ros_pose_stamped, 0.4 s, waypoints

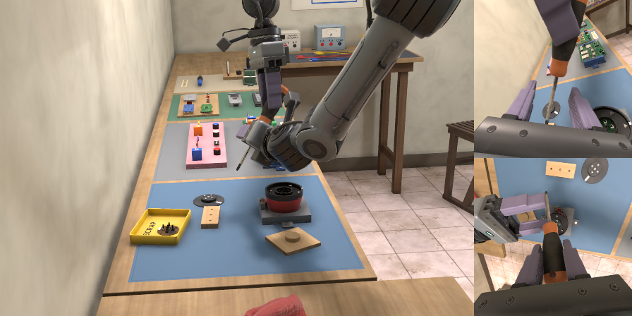R 365 -8 244, -6 22 -97, 23 -95 -23, 34. L 405 30 176, 23 -95 -23, -81 -6 -58, 54. Base. Camera 505 1176 544, -5 -94 -33, -100 7 -4
right_pose: {position: {x: 0.3652, y: -0.0078, z: 0.2445}, orientation: {x: -0.986, y: -0.118, z: 0.015, w: 0.114}}
right_gripper: {position: 0.0335}
left_pose: {position: {x: 0.4049, y: 0.0300, z: 0.1761}, orientation: {x: 0.432, y: -0.654, z: 0.585, w: 0.211}}
left_gripper: {position: 0.0541}
base: {forward: 0.0000, left: 0.0000, turn_left: 0.000}

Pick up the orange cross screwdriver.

right_pose: {position: {x: 0.3650, y: -0.0085, z: 0.2444}, orientation: {x: -0.986, y: -0.118, z: 0.016, w: 0.116}}
right_gripper: {position: 0.0236}
left_pose: {position: {x: 0.4065, y: 0.0206, z: 0.1731}, orientation: {x: 0.432, y: -0.653, z: 0.585, w: 0.211}}
left_gripper: {position: 0.0278}
base: {forward: 0.0003, left: 0.0005, turn_left: 0.000}
